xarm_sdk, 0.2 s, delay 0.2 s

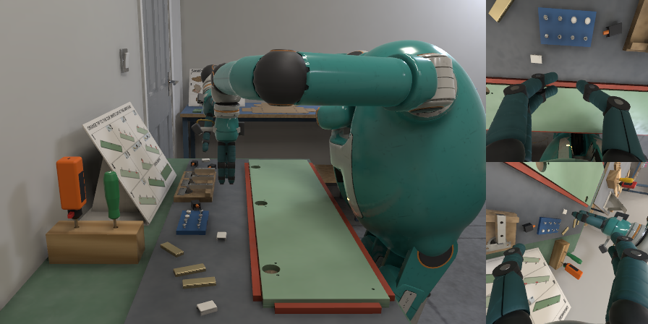R 473 -90 224, -5 82 -57, -35 52 78, 126, tips 0 -75 146, 12 74 147, -12 74 147. L 431 83 146, 0 0 -100, 0 -100 0, 28, tips 0 23 145, 12 -22 146, -12 -22 146. Base. Camera 413 1071 461, -2 -96 -27, -100 2 1
right.set_servo_cartesian([472.6, -90.3, 224.2, 126.3, 15.0, -166.0])
right.set_gripper_position(850)
right.move_thumb(0.0, -75.0, 145.5)
right.move_index(11.5, 73.7, 146.7)
right.move_middle(-11.5, 73.7, 146.7)
left.set_servo_cartesian([431.5, 83.3, 146.3, -180.0, -0.1, 0.0])
left.set_gripper_position(187)
left.move_thumb(0.0, 23.0, 145.5)
left.move_index(11.5, -21.8, 146.3)
left.move_middle(-11.5, -22.0, 146.1)
base.move(0.0, 0.0, 0.0)

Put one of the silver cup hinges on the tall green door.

right.set_servo_cartesian([483.0, -118.6, 165.6, 149.5, 1.4, -165.6])
right.move_thumb(0.0, -74.9, 145.6)
right.move_index(11.5, 73.6, 146.8)
right.move_middle(-11.5, 73.6, 146.8)
left.set_servo_cartesian([431.2, 83.2, 146.6, -180.0, -0.1, 0.0])
left.set_gripper_position(192)
left.move_thumb(0.0, 23.2, 145.9)
left.move_index(11.5, -22.4, 146.2)
left.move_middle(-11.5, -22.4, 146.1)
